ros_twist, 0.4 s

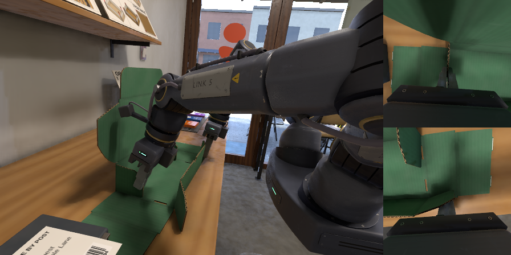R 403 -23 843, 22 4 -98, -10 -99 -6, 0. L 523 245 864, 34 -4 -94, -12 -99 0, 2. Base. Camera 355 634 1125, 15 -95 -28, -98 -18 9

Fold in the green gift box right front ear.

right_twist: {linear: {x: 0.124, y: 0.080, z: -0.001}, angular: {x: 0.38, y: 0.46, z: 0.05}}
right_gripper: {position: 0.001}
left_twist: {linear: {x: 0.000, y: -0.001, z: 0.001}, angular: {x: 0.00, y: 0.00, z: 0.00}}
left_gripper: {position: 0.000}
cmd_vel: {linear: {x: 0.000, y: 0.000}, angular: {z: 0.000}}
